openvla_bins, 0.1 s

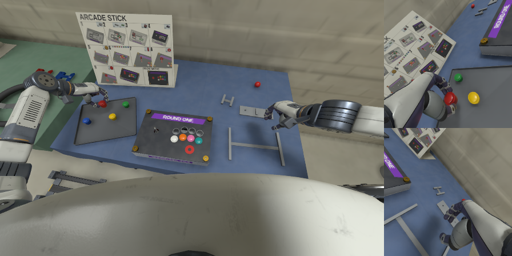R 320 -23 563, 0 47 88, -20 -86 46, 32, tips 15 23 124, 24 70 125, 6 71 125, -10 40 66, -21 39 59. L -451 -126 696, -1 47 88, -63 69 -37, 27, tips 15 -26 124, 24 -68 125, 6 -69 125, -10 -42 57, -22 -41 51. Base. Head -3 62. Camera 648, 0 -47 -88

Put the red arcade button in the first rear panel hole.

128 128 128 128 128 128 85 128 128 128 128 128 128 128 128 128 128 128 128 128 128 128 145 132 123 128 128 128 33 128 128 128 128 128 128 128 128 128 128 128 128 128 128 128 128 128 128 128 128
